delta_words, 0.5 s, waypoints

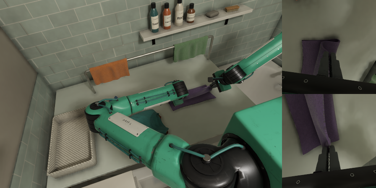R 339 747 687, -20 85 48, -22 -52 83, 4. L 87 744 614, -8 86 50, -28 -50 82, 3. Base. Camera 820, -10 74 67, 99 13 0

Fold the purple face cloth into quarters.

R left 17 up 26 away 54 tipnear 10 ccw 1 tipright 3 close 4 L left 17 up 26 away 54 tipnear 10 cw 1 tipright 3 close 3 B500500500
